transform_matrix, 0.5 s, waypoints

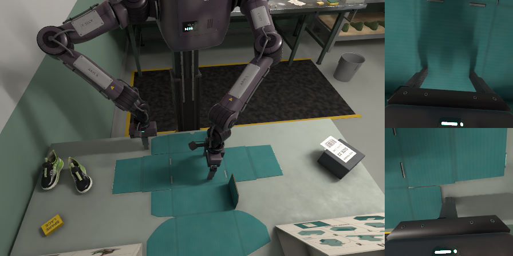R 323 -300 13, 17 -3 -98, -17 -99 0, 0. L 497 -70 16, -3 -15 -99, -98 18 0, 104. Base. Camera 974 -271 839, -63 18 -75, 28 96 -1
right matrix: 0.971 -0.168 0.171 0.323 -0.165 -0.986 -0.029 -0.300 0.174 -0.001 -0.985 0.013; gripper: 0.000
left matrix: -0.174 -0.984 -0.026 0.497 -0.973 0.176 -0.147 -0.070 0.149 0.000 -0.989 0.016; gripper: 0.104
base: 0.000 0.000 0.000

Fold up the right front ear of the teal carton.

right matrix: 0.971 -0.168 0.171 0.327 -0.165 -0.986 -0.027 -0.286 0.173 -0.003 -0.985 0.013
left matrix: -0.172 -0.985 -0.025 0.496 -0.973 0.174 -0.150 -0.070 0.152 -0.002 -0.988 0.007
